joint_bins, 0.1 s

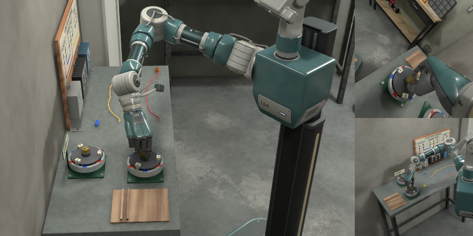R joints 119 64 -126 108 -55 48 136, 487 -181 84, -1 0 -100, 33 94 0, 16, tips 15 25 125, 15 68 126, 7 45 64, -10 41 57, -22 41 52. Torso joints 630. Base. Camera 1256 846 1063, -55 -62 -55, -75 66 1

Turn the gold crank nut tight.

128 128 128 128 128 128 128 53 128 128 128 128 128 128 128 128 130 128 128 129 128 128 129 128 128 128 128
